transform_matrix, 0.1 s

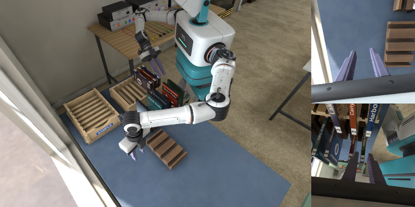R 266 -2 964, -28 71 -64, -93 -37 0, 25. L 537 440 928, 0 0 -100, -85 -52 0, 38. Base. Camera 565 794 1693, -20 -61 -77, -95 32 -1
right matrix: 0.235 -0.930 -0.283 0.266 -0.598 -0.368 0.712 -0.002 -0.766 0.002 -0.642 0.964; gripper: 0.025
left matrix: 0.520 -0.854 0.001 0.537 -0.854 -0.520 0.000 0.440 0.000 -0.001 -1.000 0.928; gripper: 0.038
base: 0.000 0.000 0.000

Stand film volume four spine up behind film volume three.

right matrix: 0.230 -0.930 -0.288 0.259 -0.606 -0.368 0.706 0.012 -0.762 0.012 -0.648 0.950
left matrix: 0.521 -0.854 0.000 0.538 -0.854 -0.521 0.000 0.440 0.000 0.000 -1.000 0.928
